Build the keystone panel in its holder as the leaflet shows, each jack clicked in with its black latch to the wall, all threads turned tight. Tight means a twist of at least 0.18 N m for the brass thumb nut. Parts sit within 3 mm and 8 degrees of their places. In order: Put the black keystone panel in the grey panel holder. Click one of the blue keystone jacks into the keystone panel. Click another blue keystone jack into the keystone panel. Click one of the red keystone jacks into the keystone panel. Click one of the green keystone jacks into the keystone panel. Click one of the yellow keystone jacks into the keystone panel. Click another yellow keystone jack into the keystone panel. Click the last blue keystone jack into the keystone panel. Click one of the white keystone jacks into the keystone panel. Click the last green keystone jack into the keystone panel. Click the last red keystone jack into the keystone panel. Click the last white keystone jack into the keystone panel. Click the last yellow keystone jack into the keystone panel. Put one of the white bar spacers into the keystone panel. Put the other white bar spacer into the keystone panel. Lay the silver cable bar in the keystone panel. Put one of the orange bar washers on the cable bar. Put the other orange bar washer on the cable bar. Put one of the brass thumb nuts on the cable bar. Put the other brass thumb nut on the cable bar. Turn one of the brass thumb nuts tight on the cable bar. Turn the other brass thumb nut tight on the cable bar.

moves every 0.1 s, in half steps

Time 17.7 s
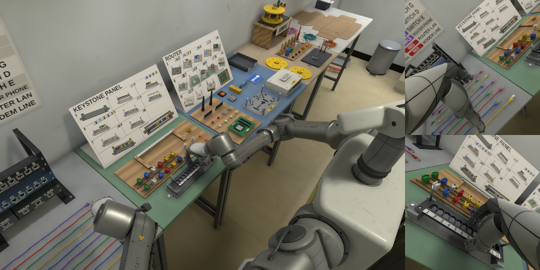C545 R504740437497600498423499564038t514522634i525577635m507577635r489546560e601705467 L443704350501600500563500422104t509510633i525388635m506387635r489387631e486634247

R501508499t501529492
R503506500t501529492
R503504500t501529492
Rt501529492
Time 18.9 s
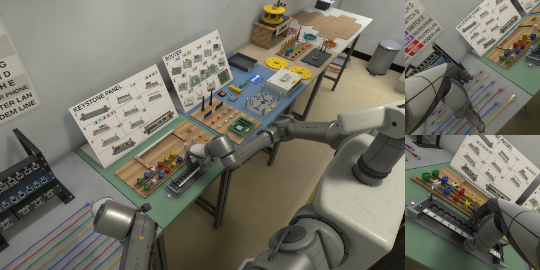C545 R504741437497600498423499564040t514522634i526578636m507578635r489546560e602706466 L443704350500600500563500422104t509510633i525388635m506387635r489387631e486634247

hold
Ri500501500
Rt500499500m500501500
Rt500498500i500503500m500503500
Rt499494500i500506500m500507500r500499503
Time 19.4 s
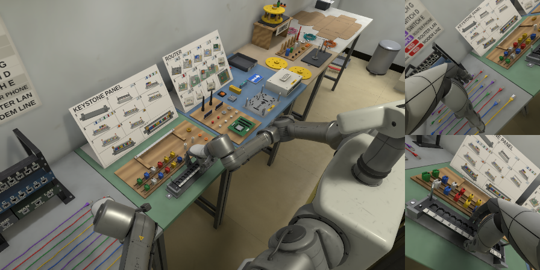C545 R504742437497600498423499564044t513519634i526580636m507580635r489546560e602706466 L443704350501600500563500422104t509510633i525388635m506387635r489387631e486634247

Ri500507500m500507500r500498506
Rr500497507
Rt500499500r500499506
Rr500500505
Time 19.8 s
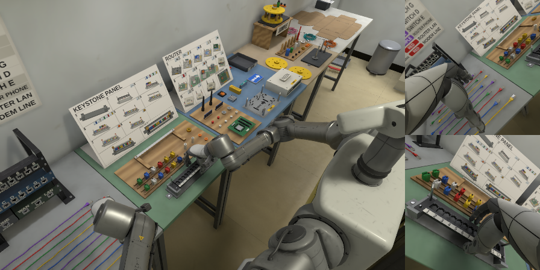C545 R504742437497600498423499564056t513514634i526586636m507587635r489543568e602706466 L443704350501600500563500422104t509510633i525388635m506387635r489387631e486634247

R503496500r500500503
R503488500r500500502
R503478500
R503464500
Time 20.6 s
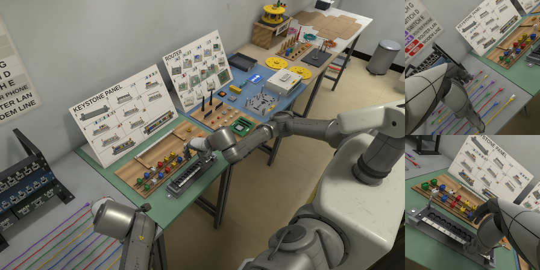C545 R504730437497600498423499564056t513514634i526586636m507587635r489544571e599701468 L443704350501600500563500422104t509510633i525388635m506387635r489387631e486634247

R503480500
hold
hold
R503498500
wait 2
Rt500498501i499504501m499495498
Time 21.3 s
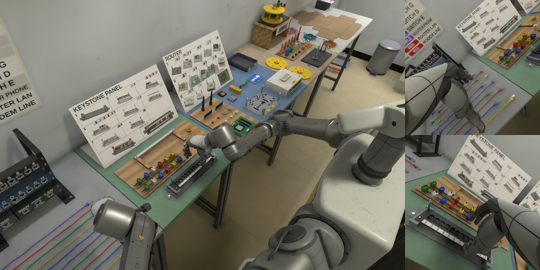C545 R504728437497600498423499564056t513514634i526586636m507587635r489544571e598700469 L443704350501600500563500422104t509510633i525388635m506387635r489387631e486634247

Rt498490501i496513501m498481488
Rt497482500i494520500m499467469
Rt497480499i493520498m501468455
Rt498485498i495512497m502483463
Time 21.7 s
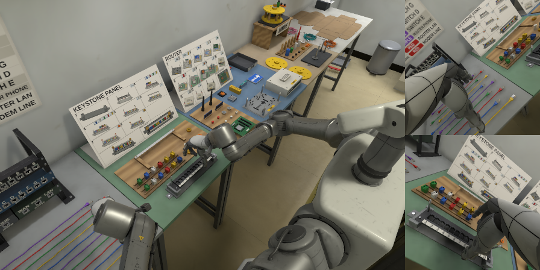C545 R504728437497600498423499564067t510497634i520607636m506553603r489544571e598700469 L443704350501600500563500422104t509510633i525388635m506387635r489387631e486634247

Ri497505498m501494478
Rm500499491
Ri499503499
Rt500504501i499501500
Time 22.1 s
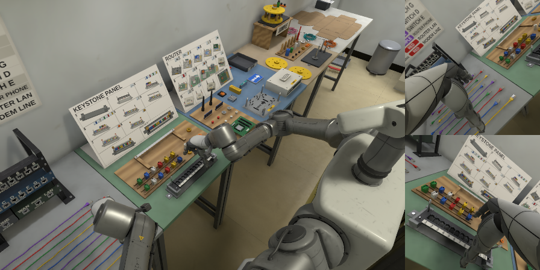C545 R504728437497600498423499564072t509490633i517608635m507547581r489544571e598700469 L443704350501600500563500422104t509510633i525388635m506387635r489387631e486634247

R501498501t501507501i499497500
R497498503t502510501i500492501
R493498507t502510500i500490500
R490498509t501510500i500490500
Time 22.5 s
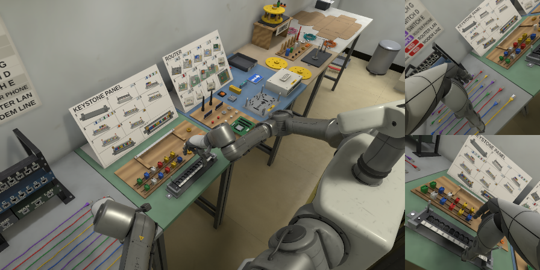C545 R503728437497600498423499564058t510500634i516601636m507547580r489544571e598700468 L443704350501600500563500422104t509510633i525388635m506387635r489387631e486634247

R486498515t501509500i500491500
R482498519t501510500i500491500
R476498521t501510500i500490500
R473500524t501509500i500490500
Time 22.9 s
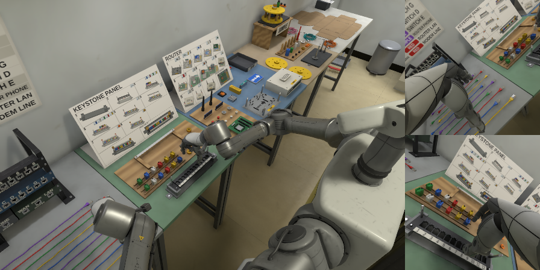C545 R498728441497600498423499564039t512512634i516589636m507547580r489544571e596699468 L443704350500600500563500422104t509510633i525388635m506387635r489387631e486634247

R473500524t501509500i500490500
R475500523500500500500t501508500i500490500e483484502
R476502518501498499500t501507500i500494500
R478506517t499497500
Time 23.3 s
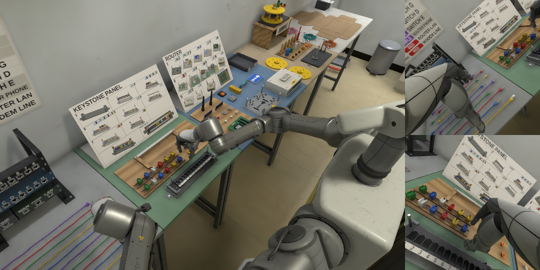C545 R492729446498600498423500563024t514522634i516577636m507547580r489544571e593696469 L443704350501600500563500422104t509510633i525388635m506387635r489387631e486634247

R482508516503500500500t500505499i501489498m500500499r500500499
R485510513503500500500t500501500i500497500m500499500r500499500
R488512511t501505500m500500501
R491512508501500499500t500506499i500497499m500501500r500500501
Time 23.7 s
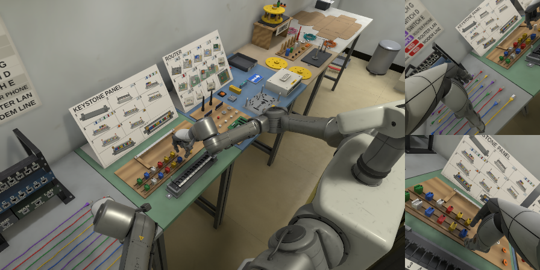C545 R488731449499600499422500563019t514524634i517573636m507547580r489543571e590695468 L443704350500600500563500422104t509510633i525388635m506387635r489387631e486634247

R495514507501500499500t500502500i499502500m500501500
R497514505i500502500
R498512504
R501510501i500501500
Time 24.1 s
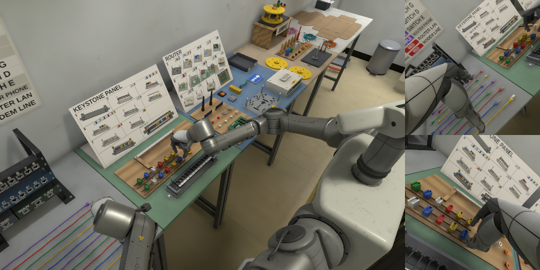C545 R487734450500600500422500563018t515526634i517574635m507548580r489543572e590696467 L443704350501600500563500422104t509510633i525388635m506387635r489387631e486634247

R501508499
R501506499
R503504500
hold
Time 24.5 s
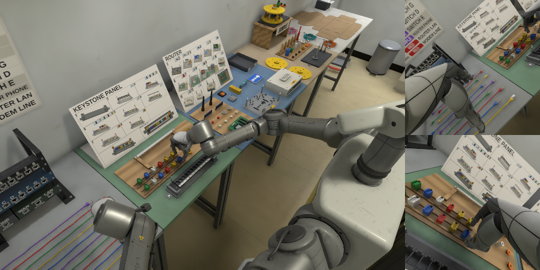C545 R487736450500600500422500563018t515526634i517574635m507548580r489543572e590697466 L443704350501600500563500422104t509510633i525388635m506387635r489387631e486634247

hold
hold
R503514500t501504500i500497500
R501530501t501505500i500495500
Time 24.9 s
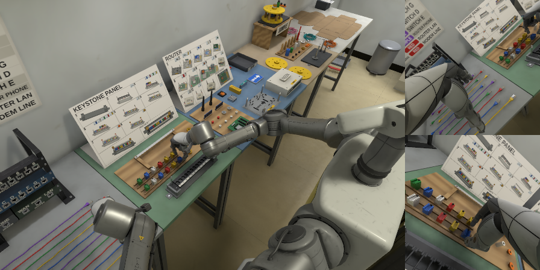C545 R487738450500600500422500563016t515528634i517573636m507548580r489543572e590697466 L443704350501600500563500422104t509510633i525388635m506387635r489387631e486634247

R503532500t501505500i500495500
R503520500t501504500i500495500
R503510500t501504500i500495500
Ri500495500
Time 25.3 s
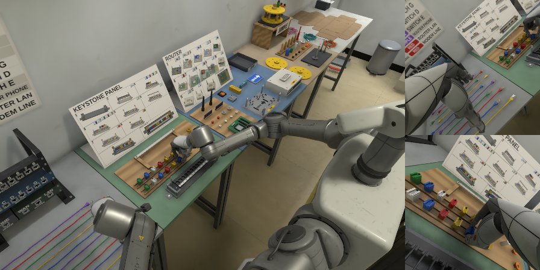C545 R487742450500600500422500563009t516533634i517568636m507548580r489543572e591700465 L443704350501600500563500422104t509510633i525388635m506387635r489387631e486634247

Rt500504499i500494498
Rt501517495i503483494m500499497r500500497
Rt503529488i505472487
Rt504533486i506470485m500500496r500500497
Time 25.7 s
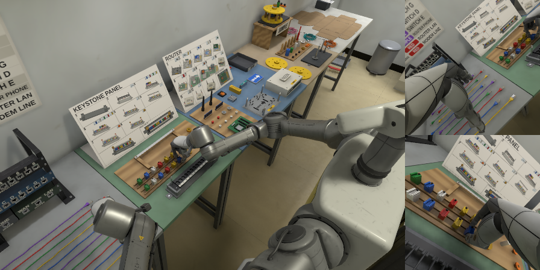C545 R487743450500600500422500563005t516535634i519565635m507547578r489543569e591700465 L443704350501600500563500422104t509510633i525388635m506387635r489387631e486634247

Rt504532486i505468485m500500497r500500497
Rt503531487m500500497r500500497
Rt503531486m500500497r500500497
Rt503531487m500500497r500501497
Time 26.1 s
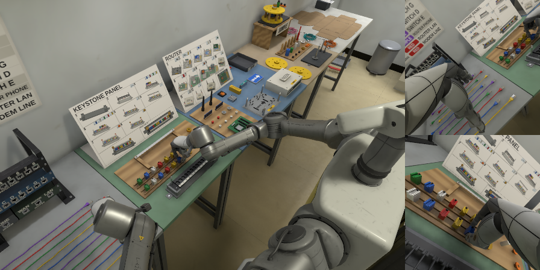C545 R487743450500600500422500563005t516535634i517565635m507547574r489544565e591700465 L443704350501600500563500422104t509510633i525388635m506387635r489387631e486634247

R504494502t503531487m500500497r500501497
R503480500t503531487m500500497r500501497e493484507
R501462499t503531487m500500497r500501497
R502440493t503531487m500500497
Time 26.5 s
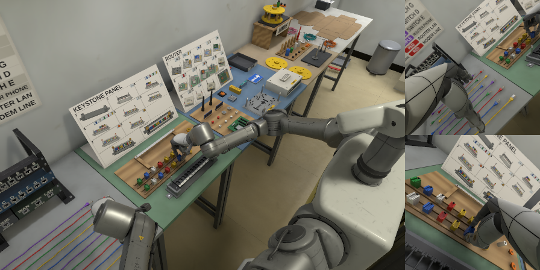C545 R487738450500600500422500563005t516535634i517565635m507547570r489545561e590697466 L443704350501600500563500422104t509510633i525388635m506387635r489387631e486634247

R498426480t503531487m500501498r500501498
R490438450t503531487m500501498r500501499
R481460418t503531487
R485478401t503531487e444496458
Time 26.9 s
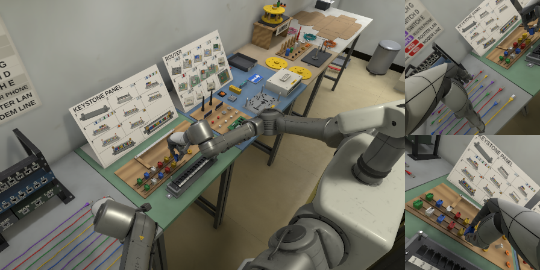C545 R484727437500600500422500563006t516535634i517565635m507548568r489546560e583694463 L443704350501600500563500422104t509510633i525388635m506387635r489387631e486634247

R495482400501500499500t503531487
R511488413t503531487
R521496428t503531487
R522504446t503531487
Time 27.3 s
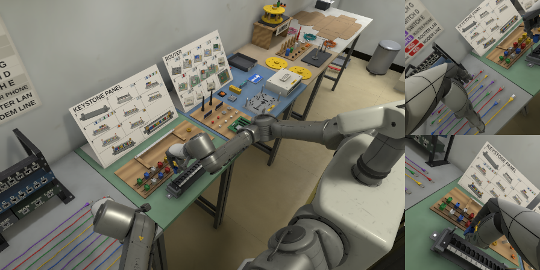C545 R486725420500600501422499563006t516535634i517565635m507548568r489546560e576696456 L443704350501600500563500422104t509510633i525388635m506387635r489387631e486634247

R517512461t503531487
R510514478t503531487
R506514492t503531487
R504508499t503531487
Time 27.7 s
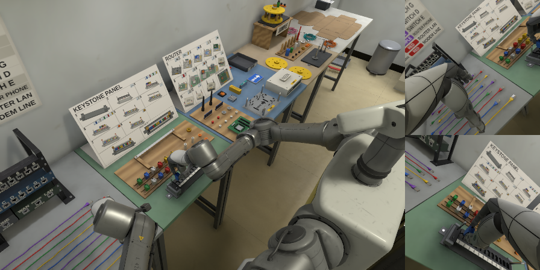C545 R487728416500600501422500563006t516535634i517565635m507548568r489546560e576698453 L443704350501600500563500422104t509510633i525388635m506387635r489387631e486634247

Rt503531487
Rt503531487
Rt503531487
Rt503531487
R503504500500502503500t503531487
R503512503501504507500t503531487
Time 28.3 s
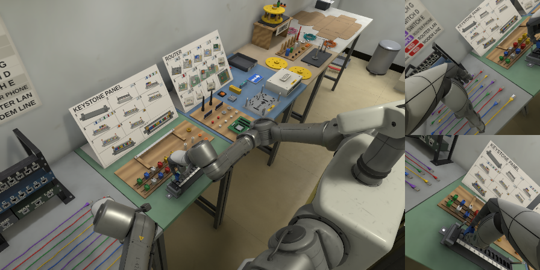C545 R487729416500600501423499563006t516535634i517565635m507548568r489546560e576699453 L443704350501600500563500422104t509510633i525388635m506387635r489387631e486634247

R504520502t503531487
R504524502500500503500t503531487
R503520500t503531487e504504502
R503516500t502531487
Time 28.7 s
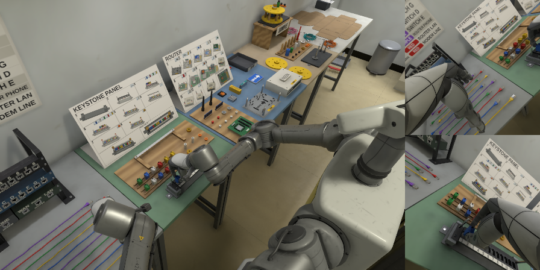C545 R487733416497600501423497564006t516535634i517565635m507548568r489546560e578701453 L443704350501600500563500422104t509510633i525388635m506387635r489387631e486634247

R501514499t502531487
R503514500t502531487
R504514502t502531487
R503516503t502531487
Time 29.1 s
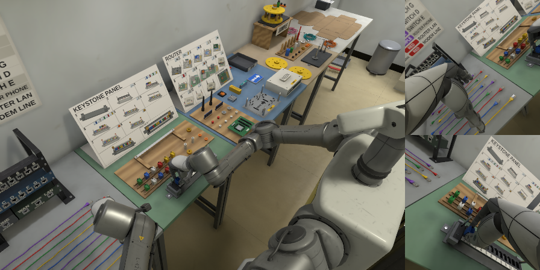C545 R487736416497600501423497564006t516535634i517565635m507548568r489546560e579702452 L443704350500600500563500422104t509510633i525388635m506387635r489387631e486634247

R501520501t502531487
R501522501t502531487
R501518501t502531487
Rt503531487
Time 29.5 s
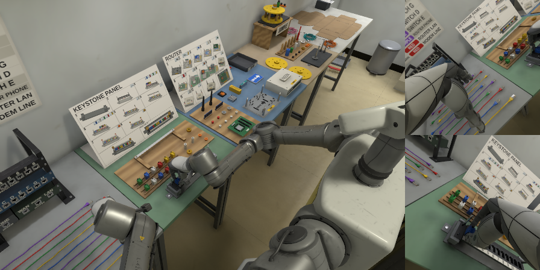C545 R487737416496600501423497564005t516535634i517565635m507548568r489546560e579703452 L444703350500600500563500422104t509510633i525388635m506387635r489387631e486634247

Rt503531487
Rt503531487
Rt502524491i504476490
R504508502t501508498i502491498
R504502502t500499500i500501500
R504500502
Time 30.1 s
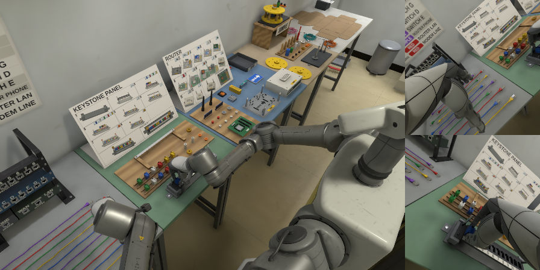C545 R487737416497600501423497564007t516534634i517566636m507548568r489546560e579703452 L443704350501600500563500422104t509510633i525388635m506387635r489387631e486634247

R504498502i500501500
R504486502t500500499
R503474500t500498500i500503500
R497452503t499494500i499507500m500499503r500499503e484474506
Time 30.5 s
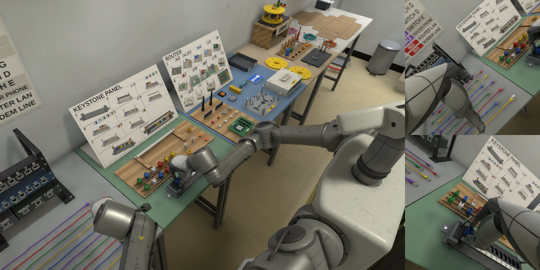C545 R487735416497600501423497564010t516532634i517568636m507548568r489546560e578702452 L443704350500600500563500422104t509510633i525388635m506387635r489387631e486634247

R490438509t499494501m500499505r500498506e478464509
R467450529m500497506r500497507e474460507 L503498500
R443476545t500499500i500501500m500500507r500499506e472464501
R431504545500498497500r500500505
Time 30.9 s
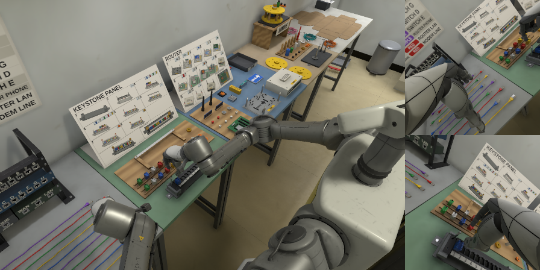C545 R480726422498600501423498564018t515526634i516575636m507546574r489543568e574695454 L443703350500600500563500422104t509510633i525388635m506387635r489387631e486634247

R433526530500498497500m500501504
R451540517500498497500r500500502
R471540507500498500500m499500502
R488532505m499500502
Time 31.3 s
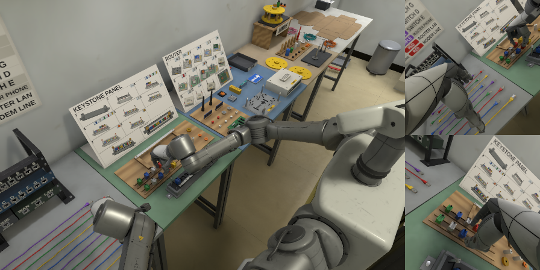C545 R469733426501600501422500563018t515527634i516575636m507547578r489544571e569693450 L443704350501600500563500422104t509510633i525388635m506387635r489387631e486634247

R499522501
hold
R503502500500500500500
hold
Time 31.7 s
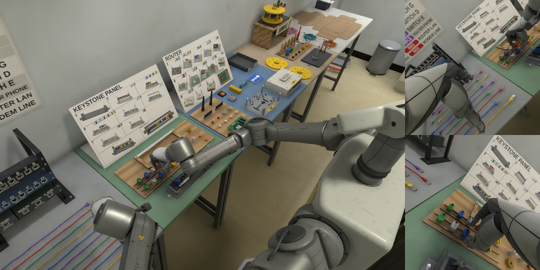C545 R468736427500600501422500563018t515527634i516575636m506546579r489544571e569694449 L443703350500600500563500422104t509510633i525388635m506387635r489387631e486634247

hold
R503514500t500501500i500497499
R503528500t501504501i500494500
R501530501t501504500
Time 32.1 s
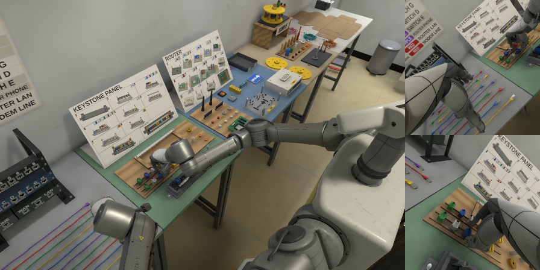C545 R468739426500600500422500563015t515528634i516573635m506546579r489544571e569696448 L443704350501600500563500422104t509510633i525388635m506387635r489387631e486634247

R503520503t501504500i500495500
R503510500t501505500i501494500
Ri501494500
Rt500504500i500494500
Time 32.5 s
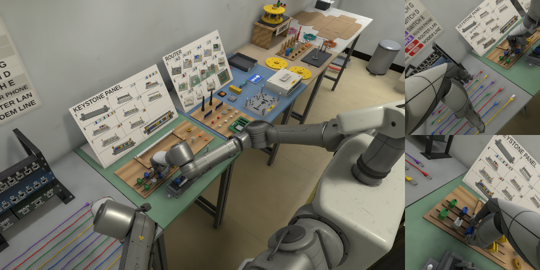C545 R468742427500600501422500563008t516533635i517567636m506547580r489544571e570697447 L443704350501600500563500422104t509510633i525388635m506387635r489387631e486634247

Rt501511497i501488496m500500499r500500499
Rt502523491i504476489m500500497r500500497
Rt504533485i507468483
Rt504533486i506469485m500500497r500500497
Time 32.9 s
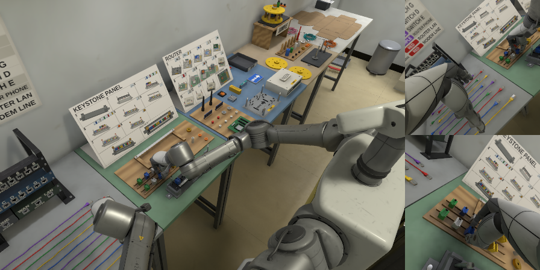C545 R468743427500600501422500563006t516534634i517564635m506547577r489544568e570697447 L443704350501600500563500422104t509510633i525388635m506387635r489387631e486634247

Rt504533486i506469485m500500497r500500497
Rt503533486m500500497r500500497
Rt504533486m500500497r500500497
R503494500t504533486m500500497r500501497
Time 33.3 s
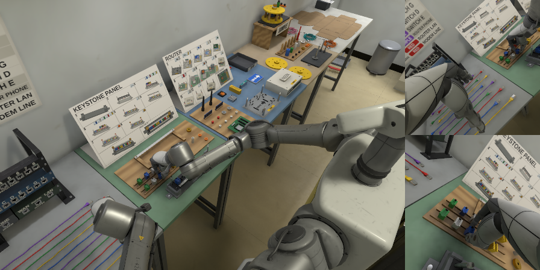C545 R468743427500600501422500563005t516534634i517565635m507547574r489544565e570697447 L443704350501600500563500422104t509510633i525388635m506387635r489387631e486634247

R504480499t504533486m500500497r500501497e494486505
R506460500t504533486m500500497r500501497
R510438499t504533486m500500497r500501498
R520426498t504533486m500500497
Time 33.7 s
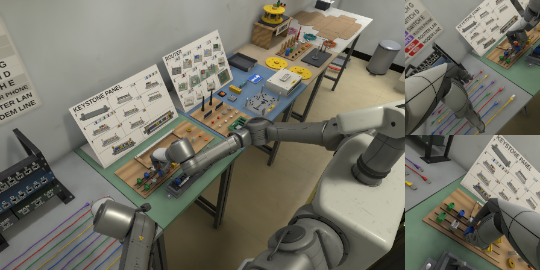C545 R468735427500600501422500563005t516534634i517565635m507547570r489545561e569694449 L443704350501600500563500422104t509510633i525388635m506387635r489387631e486634247

R549434495t504533486m500501498r500502499
R576454489t504533486m500501498e530502534
R583476480t504533486e534512529
R575490473t504533486
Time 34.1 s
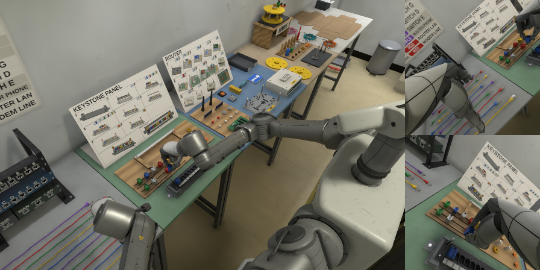C545 R481725424499600501422499563006t516534634i517565635m507548568r489547560e575694456 L443704350501600500563500422104t509510633i525388635m506387635r489387631e486634247

R557504474t504533486
R540510478t504533486
R523516487t504533486
R512514495t504533486
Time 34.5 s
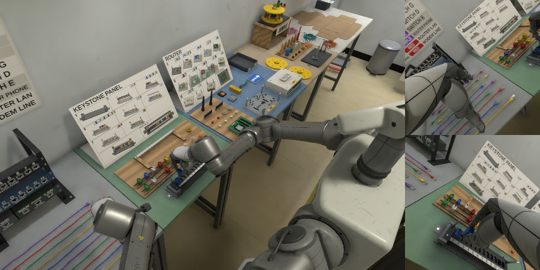C545 R489727420500600501422499563006t516534634i517565635m507548567r489547560e578698456 L443704350501600500563500422104t509510633i525388635m506387635r489387631e486634247

R506508500t504533486
Rt504533486
R503500500t504533486
Rt504533486
Rt504533486
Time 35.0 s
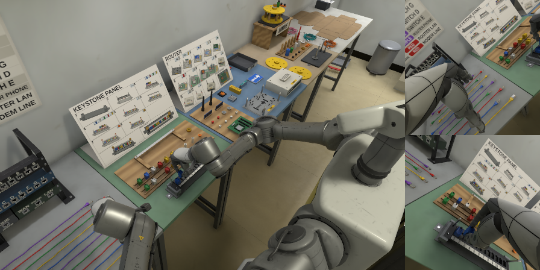C545 R490728420500600501422500563006t516534634i517565635m507548567r489547560e579699456 L443704350501600500563500422104t509510633i525388635m506387635r489387631e486634247

Rt504533486
R503502500499502501500t504533486
R503508503499504501500t504533486
R503516503t504533486
R503522500t504533486
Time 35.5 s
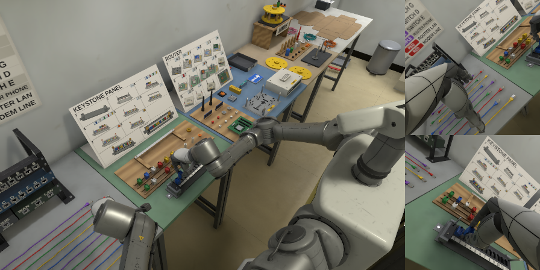C545 R490730420500600500423500564006t516534634i517565635m507548567r489547560e579700456 L443704350501600500563500422104t509510633i525388635m506387635r489387631e486634247

R503522500t504533486
R503518500t504533486
R503514500t504533486
R503514500t504533486
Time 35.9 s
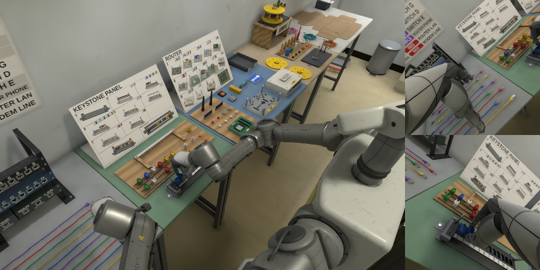C545 R490735420500600500423500564006t516534634i517565635m507548567r489547560e581702455 L443704350501600500563500422104t509510633i525388635m506387635r489387631e486634247

R503514500t504533486
R503516500t504533486
R503518500t504533486e501502499
R503522503t504533486e503502500
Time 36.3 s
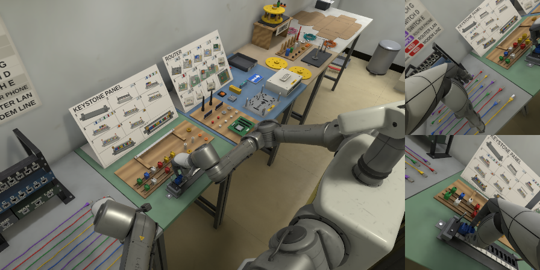C545 R490737420499600500423500564006t516534634i517565635m507548567r489547560e581703455 L444703350500600500563500422104t509510633i525388635m506387635r489387631e486634247

R503524503t504533486e503506497
Rt504533486e503506497
Rt504532486
Rt504532486i506468484
Rt504532486
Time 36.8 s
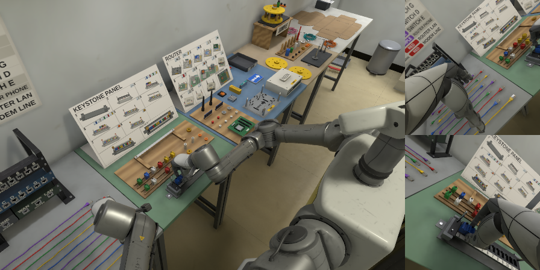C545 R490738420499600500423500564006t516534634i517564635m507548567r489547560e581703455 L443704350500600500563500422104t509510633i525388635m506387635r489387631e486634247

R503512500t502517495i503483494
R503504500t500501500i501500500
R504500502t500499500i500501500
hold
R503492500i499500500
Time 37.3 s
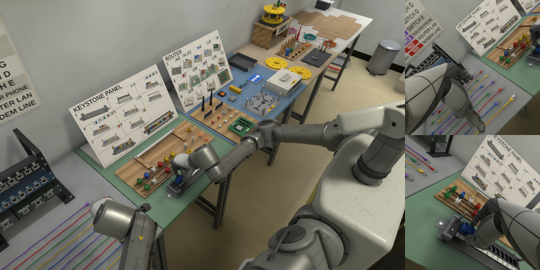C545 R489738420500600500423500564009t515532634i517566635m507548567r489547560e581703455 L443704350501600500563500422104t509510633i525388635m506387635r489387631e486634247

R503482500t500500499i500501500
R501464501t500496500i500505500m500500501
R498442504t499494500i500509500m500500502r500498505
R482442519i499507500m500499508e477464510
